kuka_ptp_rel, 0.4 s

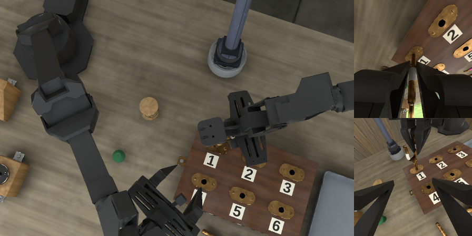R joints 39 52 28 51 117 92, 356 -48 187, -72 31 -62, 51 84 -17, 66. L joints 68 14 89 0 63 2, 240 30 144, 10 -24 -97, 91 42 -1, 10. Camera 408 -60 961, -22 -4 -97, -20 98 1

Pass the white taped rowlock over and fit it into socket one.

L: PTP_REL {A1 -0.28, A2 0.00, A3 2.40, A4 0.53, A5 -3.05, A6 -0.73}
L: GRIP(5.1)
